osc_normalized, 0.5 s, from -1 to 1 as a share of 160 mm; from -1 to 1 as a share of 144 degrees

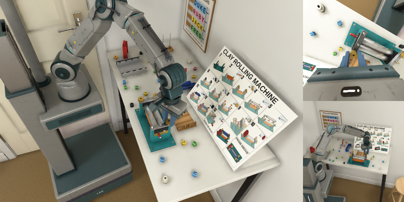R 337 -469 116, 0 0 -100, -37 93 0, 24. Camera 24 -932 796, 32 62 -72, 89 -46 0

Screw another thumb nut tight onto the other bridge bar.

[0.004, 0.003, 0.000, 0.001, 0.003, -0.059, 1.00]
